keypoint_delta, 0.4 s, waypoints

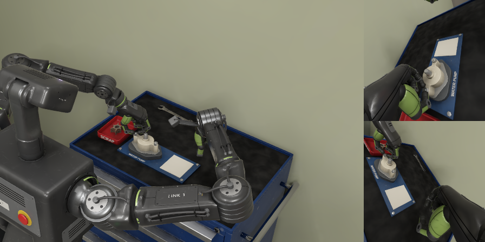R 115 1008 1219, 0 100 -1, 5 1 100, 10, tips 17 29 107, 18 64 108, 6 44 74, -10 40 66, -21 39 60. L -101 1092 1392, -1 100 0, -99 -1 -15, 2, tips 17 -34 106, 18 -58 107, 6 -43 67, -10 -41 60, -21 -41 54. Base. Camera 2111, 3 59 81, 100 -6 0

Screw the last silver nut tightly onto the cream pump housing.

R500500500501499504500499495t500500500i500500500m500500500r500500500l501500499 L500500501496501502506500495t500502500i500498500m500500501r500500501l500499501 B500500500
